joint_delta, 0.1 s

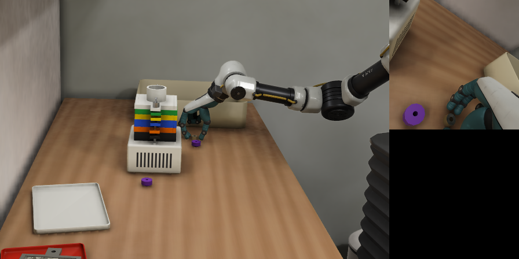R joints 17 48 87 29 -68 30, 500 -566 15, 0 -1 -100, 86 -51 0, 27, tips 15 26 124, 24 68 126, 7 68 125, -10 41 66, -22 39 60. Torso joints 297. Base. Camera 948 1263 623, -23 -93 -30, -97 22 5

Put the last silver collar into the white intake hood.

R499499498500501499497t500505501i500494500m500494500r500500500l500500500 B500500500
